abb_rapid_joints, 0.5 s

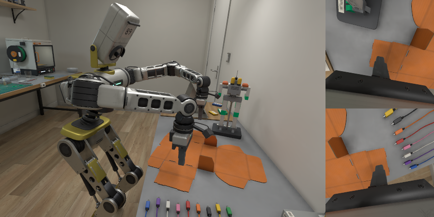R joints 107 40 -112 79 -77 80 -144, 534 -246 102, 4 0 -100, 1 -100 0, 0. L joints 105 38 -108 82 -79 81 -138, 527 217 103, 4 0 -100, 1 -100 0, 0. Torso joints 311. Base. Camera 637 -805 488, -30 90 -33, 94 34 6
T_ROB_R: MoveAbsJ [106.5,39.9,-111.7,79.4,-77.0,80.0,-144.2], vmax, fine, tool0;
T_ROB_R: g_MoveTo 0.0;
T_ROB_L: MoveAbsJ [104.9,37.9,-108.4,81.8,-78.6,81.2,-138.0], vmax, fine, tool0;
T_ROB_L: g_MoveTo 0.0;
Set_torso [310.9];
Set_base [0.0,0.0,0.0];

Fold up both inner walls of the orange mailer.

T_ROB_R: MoveAbsJ [103.4,47.5,-115.5,83.9,-79.2,75.5,-147.6], vmax, fine, tool0;
T_ROB_L: MoveAbsJ [100.7,46.2,-110.5,86.9,-81.6,77.8,-140.8], vmax, fine, tool0;
